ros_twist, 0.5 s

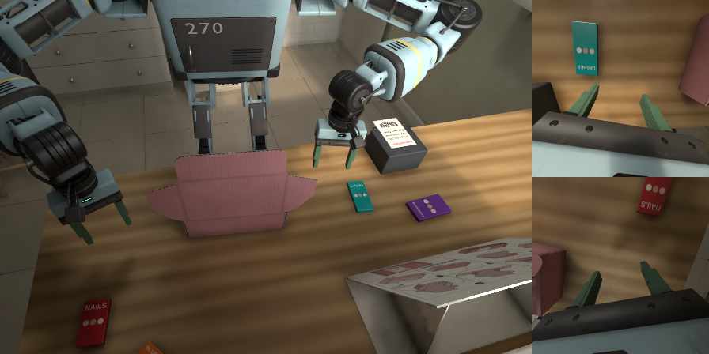R 567 -267 94, 13 9 -99, 48 -88 -2, 69. L 407 255 72, 9 -2 -100, -14 -99 1, 73. Base. Camera 945 -1 683, -63 10 -77, 11 99 3

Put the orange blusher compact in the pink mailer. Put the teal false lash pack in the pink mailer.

right_twist: {linear: {x: 0.155, y: -0.057, z: -0.034}, angular: {x: 0.05, y: -0.11, z: 0.36}}
right_gripper: {position: 0.084}
left_twist: {linear: {x: -0.001, y: 0.001, z: 0.000}, angular: {x: -0.01, y: -0.01, z: 0.00}}
left_gripper: {position: 0.073}
cmd_vel: {linear: {x: 0.000, y: 0.000}, angular: {z: 0.000}}
